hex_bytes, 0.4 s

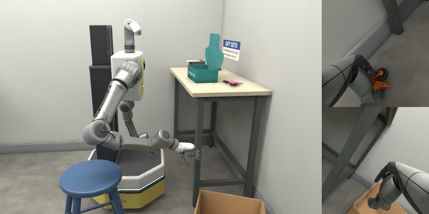R 174 701 1223, 34 94 5, 93 -34 14, 32, tips 13 17 134, 16 84 135, 7 47 80, -11 44 71. L -105 1110 2090, 0 100 0, -22 0 -98, 32, tips 13 -17 134, 16 -84 136, 7 -47 80, -11 -44 72. Base. Camera 1129, 0 30 95, 100 0 0

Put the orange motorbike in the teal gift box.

800800800800800800B0B8008008008008008008008008008008008007FC800813800800800CBD818794800801874800800800800800800800800800800
